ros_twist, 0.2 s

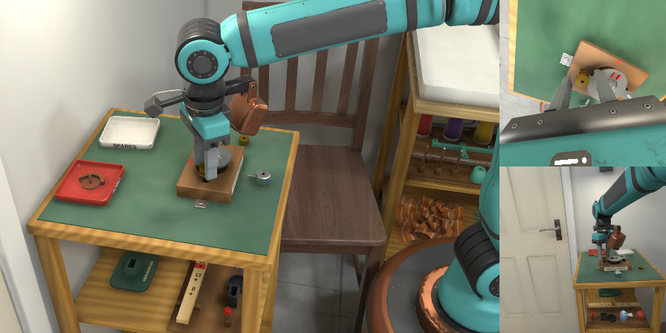R 681 61 906, 0 0 -100, 49 -87 0, 40. Camera 592 865 1523, 1 -79 -61, -100 -4 3

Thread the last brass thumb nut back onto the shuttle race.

twist: {linear: {x: -0.013, y: -0.035, z: 0.083}, angular: {x: 0.01, y: -0.01, z: 0.54}}
gripper: {position: 0.040}
